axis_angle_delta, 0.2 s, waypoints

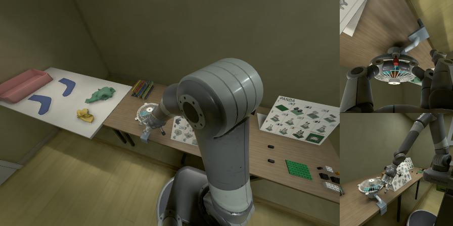R 400 426 153, 33 34 -88, -71 70 1, 8, tips 0 -18 157, 30 95 176, 0 14 160, -30 100 174. Base. Camera 11 181 851, 58 20 -79, 32 -95 0

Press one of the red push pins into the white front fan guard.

position: 0.0 0.0 -0.6; gripper: 0.0; thumb: 0.0 1.3 -0.7; index: 0.0 0.1 0.0; middle: 0.0 -2.1 -1.3; ring: 0.0 0.0 0.0
base: 0.0 0.0 0.0
